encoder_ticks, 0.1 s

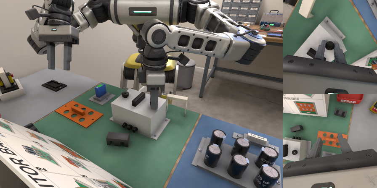R joints 57 44 -36 127 -120 113 56, 434 -204 197, 46 3 -89, 1 -100 -2, 45. L joints 72 30 -70 101 -103 104 170, 436 106 100, 0 0 -100, 97 23 0, 25. Torso joints 387. Base. Camera 863 171 408, -82 -20 -54, -22 97 -2
2692,2550,1641,3497,680,3337,2690,45,2873,2391,1254,3197,874,3226,3977,25,387,0,0,2048

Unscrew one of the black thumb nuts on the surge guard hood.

2692,2550,1641,3497,680,3337,2690,45,2873,2392,1253,3197,875,3225,3966,0,387,0,0,2048
